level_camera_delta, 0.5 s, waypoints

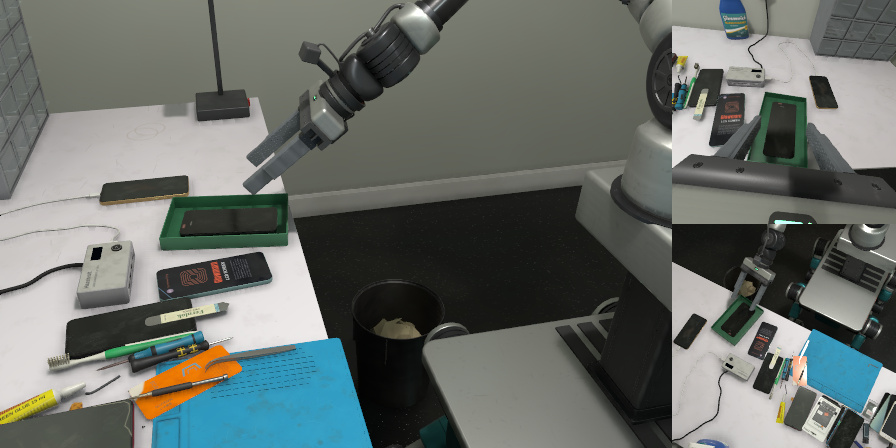R -131 451 872, -75 66 -5, -6 0 100, 84. Camera 555, 0 54 84, 100 0 0

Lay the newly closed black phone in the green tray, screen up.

done
